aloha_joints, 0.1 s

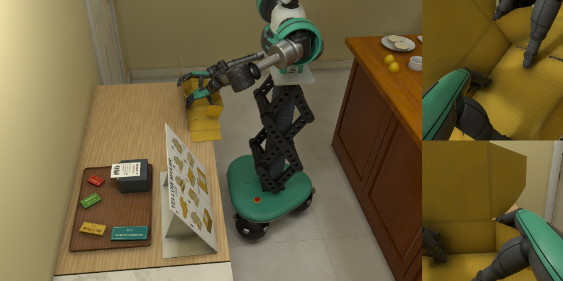R joints -16 15 -17 106 -9 -10 61, 454 -87 919, 52 58 -62, 85 -30 43, 96, tips 18 -13 123, 20 105 125, 4 106 126, -13 107 122, -28 105 102. L joints 82 32 -122 111 21 -54 94, 402 31 895, 3 0 -100, -94 34 -3, 96, tips 15 11 122, 21 -106 124, 5 -107 125, -12 -107 122, -28 -103 103. Torso joints 396. Base. Camera 501 1681 2126, -7 -75 -66, -100 9 0
[1.424, 0.559, -2.138, 1.940, 0.360, -0.937, 1.648, 1.00, 0.015, 0.011, 0.122, 0.021, -0.106, 0.124, 0.005, -0.107, 0.125, -0.012, -0.107, 0.122, -0.028, -0.103, 0.103, -0.271, 0.265, -0.302, 1.845, -0.158, -0.175, 1.061, 1.00, 0.018, -0.013, 0.123, 0.020, 0.105, 0.125, 0.004, 0.106, 0.126, -0.013, 0.107, 0.122, -0.028, 0.105, 0.102, 0.396, 0.000, 0.000, 0.000]

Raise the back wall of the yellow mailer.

[1.412, 0.552, -2.146, 1.917, 0.374, -0.914, 1.641, 0.91, 0.018, 0.008, 0.123, 0.021, -0.106, 0.124, 0.006, -0.090, 0.127, -0.012, -0.106, 0.121, -0.028, -0.106, 0.101, -0.263, 0.246, -0.307, 1.797, -0.177, -0.156, 1.048, 0.99, 0.001, -0.012, 0.121, 0.019, 0.090, 0.128, 0.004, 0.105, 0.126, -0.013, 0.107, 0.122, -0.028, 0.104, 0.102, 0.396, 0.000, 0.000, 0.000]
